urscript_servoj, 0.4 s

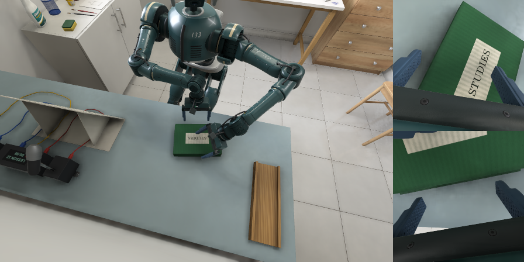R joints 84 -16 -85 76 -104 91 64, 381 191 50, 13 7 -99, 45 -89 0, 110. L joints 107 69 -120 98 -53 44 -38, 506 276 56, 31 -59 -75, -77 -62 16, 110. Torso joints 245. Base. Camera 838 395 790, -46 -20 -87, -43 90 2
servoj([1.4727, -0.2820, -1.4867, 1.3201, -1.8227, 1.5857, 1.1177]) # right
rq_move(1) # right
servoj([1.8609, 1.2074, -2.0879, 1.7163, -0.9283, 0.7734, -0.6664]) # left
rq_move(0) # left
set_torso([0.245])
set_base([0.000, 0.000, 0.0000])

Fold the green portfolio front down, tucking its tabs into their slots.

servoj([1.5740, -0.1209, -1.3585, 1.5395, -1.8298, 1.6118, 1.0243]) # right
servoj([2.0881, 1.3685, -2.0869, 1.8310, -1.1510, 0.9659, -0.3594]) # left
set_base([0.000, 0.000, -0.0005])
